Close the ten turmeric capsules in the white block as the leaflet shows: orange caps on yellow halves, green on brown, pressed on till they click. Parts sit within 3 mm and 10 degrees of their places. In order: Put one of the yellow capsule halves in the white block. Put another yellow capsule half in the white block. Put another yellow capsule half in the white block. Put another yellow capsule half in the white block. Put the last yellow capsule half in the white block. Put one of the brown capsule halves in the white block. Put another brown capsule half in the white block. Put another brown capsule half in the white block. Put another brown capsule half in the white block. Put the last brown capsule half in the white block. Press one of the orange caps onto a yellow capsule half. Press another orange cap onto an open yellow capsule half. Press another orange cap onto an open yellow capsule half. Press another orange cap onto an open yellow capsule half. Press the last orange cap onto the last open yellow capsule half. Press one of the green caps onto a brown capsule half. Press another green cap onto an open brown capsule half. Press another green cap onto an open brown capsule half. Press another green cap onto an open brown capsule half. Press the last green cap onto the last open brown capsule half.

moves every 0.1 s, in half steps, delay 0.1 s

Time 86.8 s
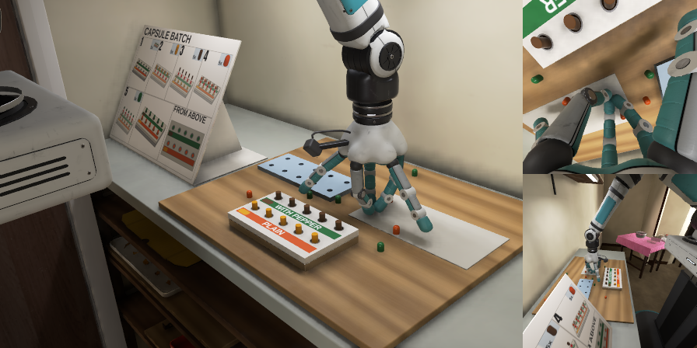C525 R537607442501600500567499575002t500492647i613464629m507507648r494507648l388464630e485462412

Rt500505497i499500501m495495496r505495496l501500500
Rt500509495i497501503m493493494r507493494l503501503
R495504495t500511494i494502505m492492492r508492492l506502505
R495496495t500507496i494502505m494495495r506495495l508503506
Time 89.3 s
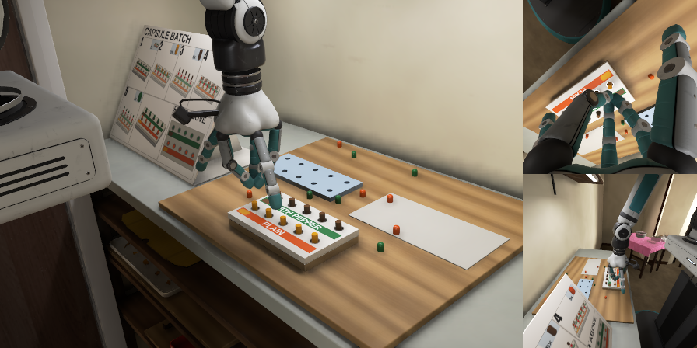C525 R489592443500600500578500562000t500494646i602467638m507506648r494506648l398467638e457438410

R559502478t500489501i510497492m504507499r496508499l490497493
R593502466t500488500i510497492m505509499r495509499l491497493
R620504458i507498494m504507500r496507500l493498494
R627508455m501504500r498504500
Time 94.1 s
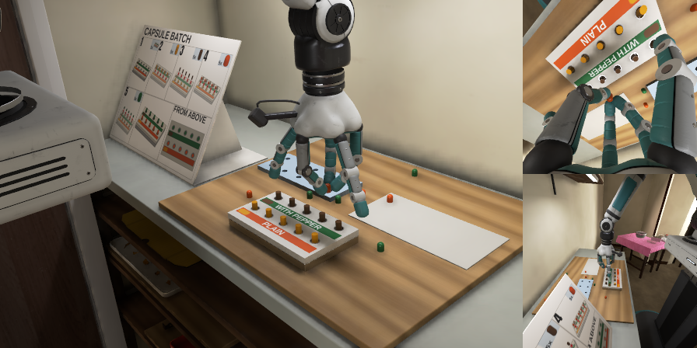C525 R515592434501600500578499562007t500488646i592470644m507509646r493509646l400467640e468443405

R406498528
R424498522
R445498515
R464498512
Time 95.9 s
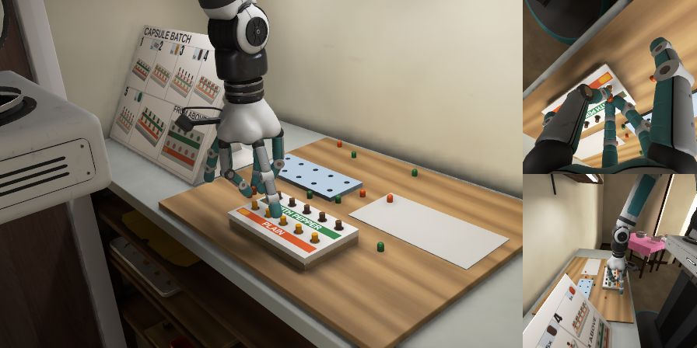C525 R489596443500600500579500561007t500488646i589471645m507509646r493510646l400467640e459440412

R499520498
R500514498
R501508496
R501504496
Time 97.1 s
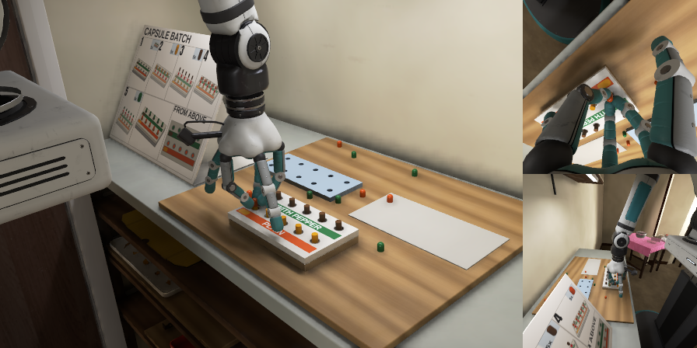C525 R489601443500600500579500561006t500489646i591470644m506509646r494509646l400468640e462444415

R500508498t500523483i499500501l505502503
R499510498i498501501r512482486l507502504
R499512498l504501502
R499514498l504501502
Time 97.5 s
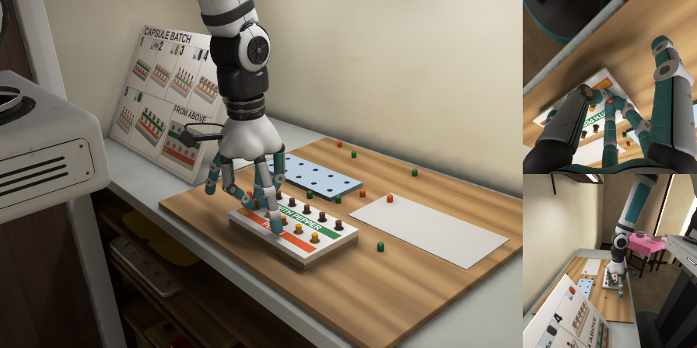C525 R489602443500600500579500561005t500490645i590471645m506509646r494509646l406470643e462445416

R499516498l503501502
hold
hold
hold
R499506498t500517489m491487490r509487490
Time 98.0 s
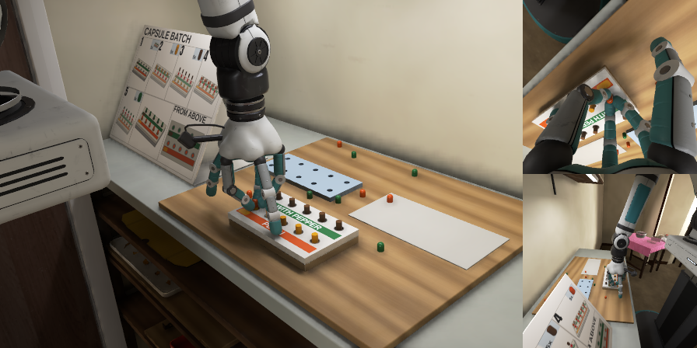C525 R489602443500600500579500561005t500489645i589471645m506509645r494509645l409470645e463445416

R499498498t500505498m497496498r503496498
R499496498t500499500m501500500r500501500
R499496496
R499496496t500500499m500501499r500501499
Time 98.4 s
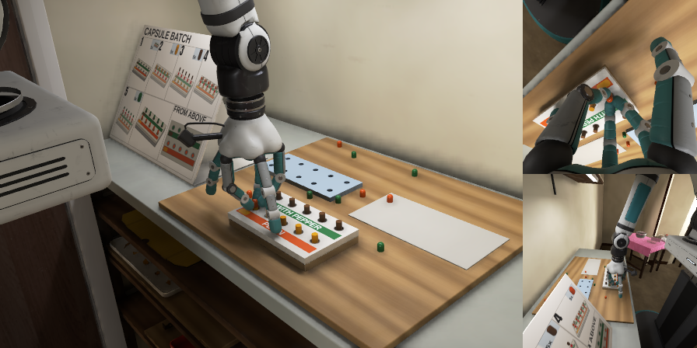C525 R489602443500600500579500561008t500488646i589471645m506510646r493510646l409470645e462444416

R499496498t500500499m500501499r500500499
R499494498t500498499m501502499r498502499
R499492498t500497499m502502500r498502500
R500486498r498502500
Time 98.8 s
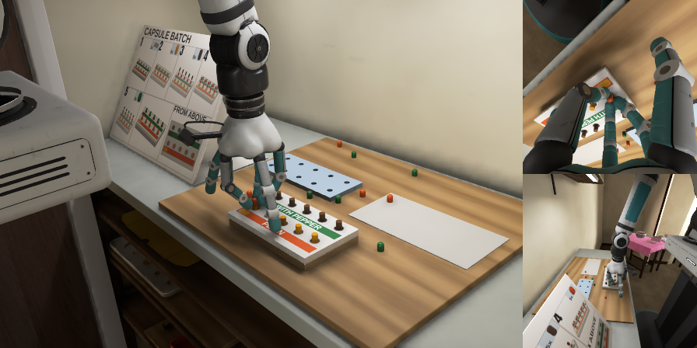C525 R488601443500600500579500561012t500486645i589471645m508511645r492511645l409470645e461444415

R500478498t500499501i510497495m502502501r498502501l491497494
R500472498500498500500t500499501i513496492l485495490
R498474501500494500500t500499501i513496492l484495489
R496482517500480500500i512496491m501501501r499501501l488496491
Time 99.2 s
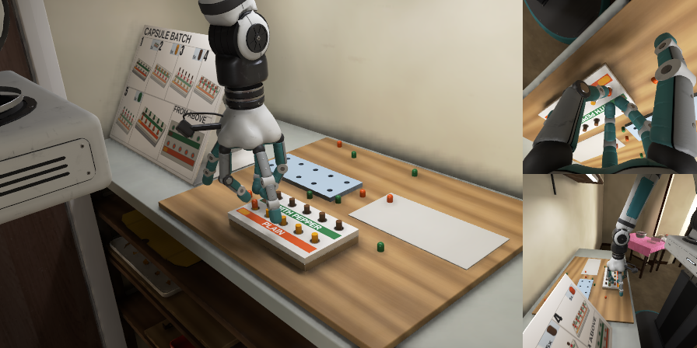C525 R489597443500600500579500562017t500484646i596469641m509513646r490513646l402468641e459441413

R493494535500466500500t500499501i510497493l492497493
R491502553500450500500i508497494l495498495
R488504563500440500500i505498495l496499497
R489506561500442500500
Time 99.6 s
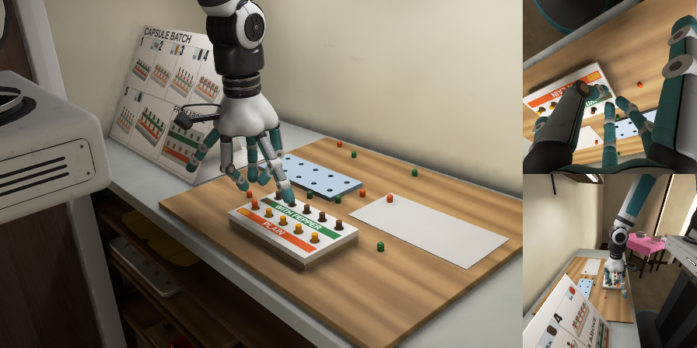C525 R487595453500600500556500583019t500482647i611464631m510514647r490514647l389464630e457443418

R491504551502450500500
R493502537502462500500
R496502526502474500500i502499498
R497502514500486500500
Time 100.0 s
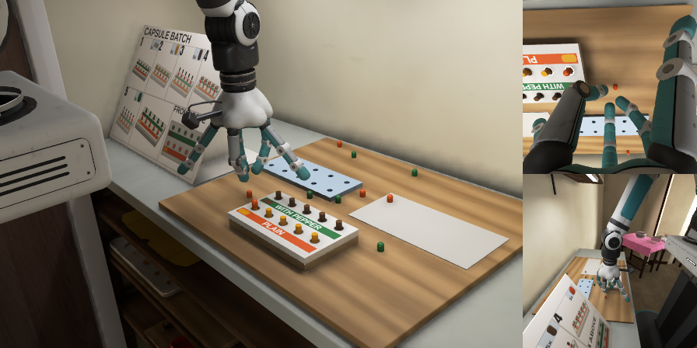C525 R485596464500600500525500597019t500482647i608465633m510514647r490514647l387463629e456445423

R499500506500494500500
hold
Ri504499496
hold
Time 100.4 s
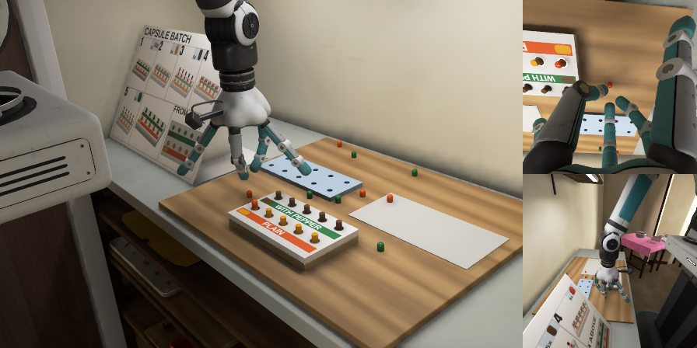C525 R485597465500600500520500598019t500482647i608465633m510514647r490514647l387463629e456446423

hold
Ri506498494
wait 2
R500510498i504499496
R500524498
R500532498i504499496
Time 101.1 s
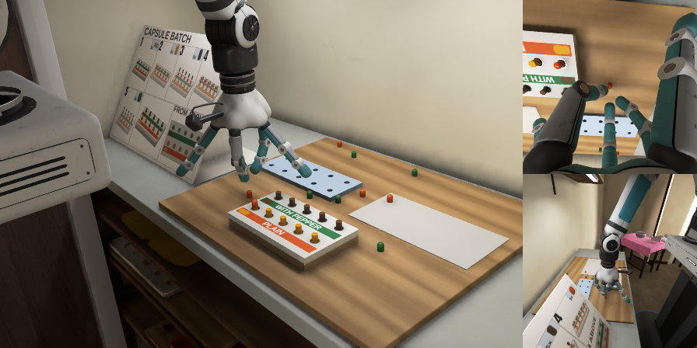C525 R485600465500600500521500598019t500482647i610464632m510514647r490514647l387463629e457448425

R500530498t500502500i503499497m499498500r501499500
R500528498t500503499i502499498m498498499r502498499
R500524498t500506497i500499500m497495497r503495497l503501502
R499520498t500501500i503499497m499499500r500499500l500499500
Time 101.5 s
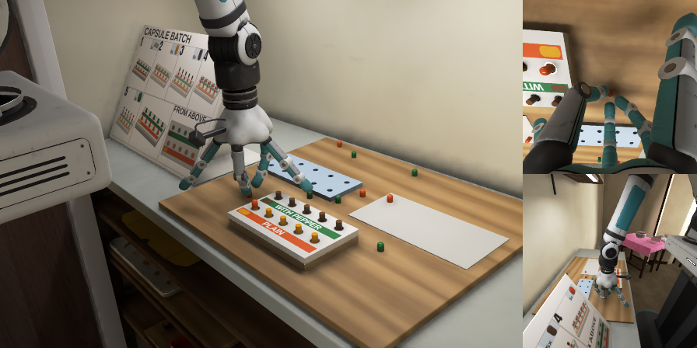C525 R485606465500600500521500598014t500486646i610464632m509512646r491512646l388464630e459452428

R499512498t500500501r500500501l499500499
R499506496t500502501m499498501r501499501
Rt500504500m498497500r503497500
Rt500505500m497496500r503496500
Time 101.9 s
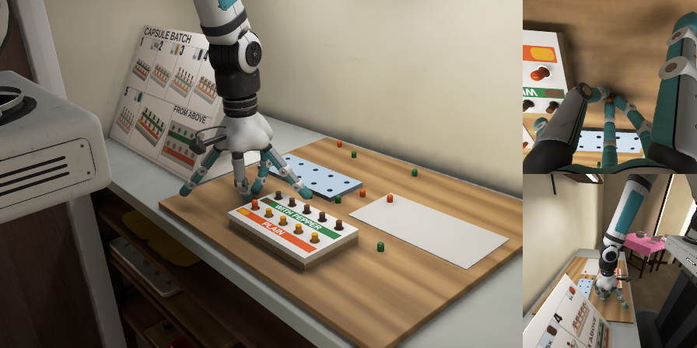C525 R485608465500600500520500598012t500487646i611464631m508511647r491511646l389464631e460453429

R499502496t500499500m497495500r503496500l498499498
Rt500502498i502499498m498498498r501499499l498499498
R500502494500500500500t500506496i499500500m497496497r502497497l500499500
Rt500511494i496501503m495494495r504495495l504501503
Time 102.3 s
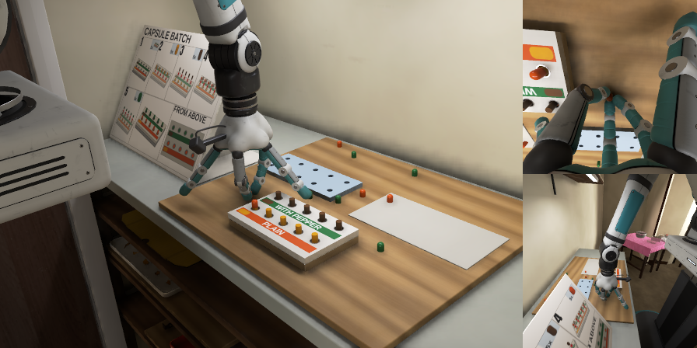C525 R485608466500600500521500598009t500488646i610464631m508510647r493510647l389464631e460453429

Rt500509495i494502505l507502506
R499498496i495502504r504494496
R499492496i497501502l506502505
R499478496i498501501l505502504
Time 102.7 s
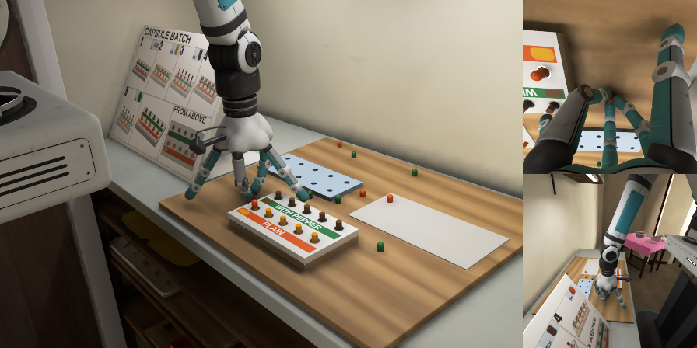C525 R485608465500600500521500598008t500489646i600467640m507510647r493510646l396466637e460453429

R500462494500502500500
R506448477500514500500
R513442456500528500500
R520446429500546500500
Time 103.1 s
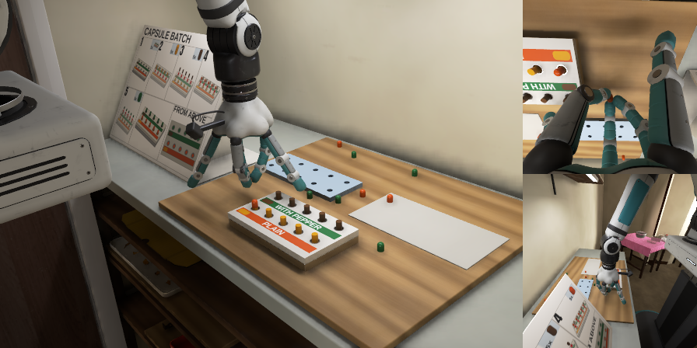C525 R486598461500600500531500595008t500489646i596469643m507510647r493510646l399467639e457445421

R527458410500560500500
R527476408500560500500
R525490418500554500500
R518498436498542500500
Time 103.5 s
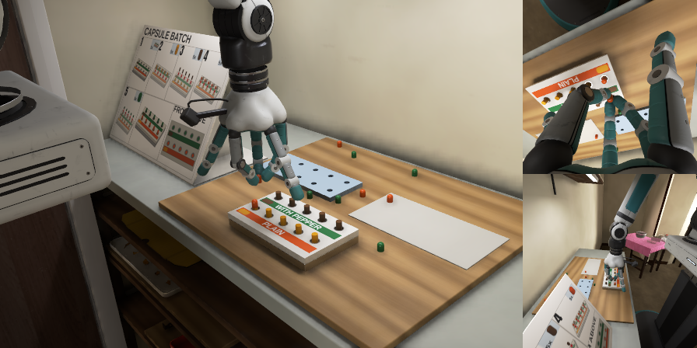C525 R492592442500600501568499573008t500489646i596469643m507510647r493510646l399467639e458439409

R511498455498530500500
R507498473500518500500t500507496i504499497r503493496l501500501
R503498486500508500500
hold
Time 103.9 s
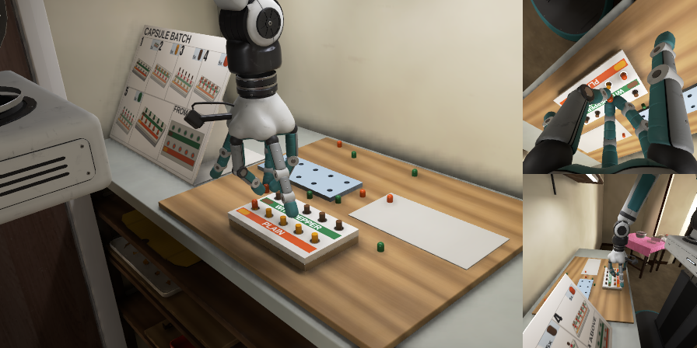C525 R494592436500600501579499562008t500489646i595469643m507510647r493510646l400467640e459438406

R499500498
hold
hold
hold
R500508498
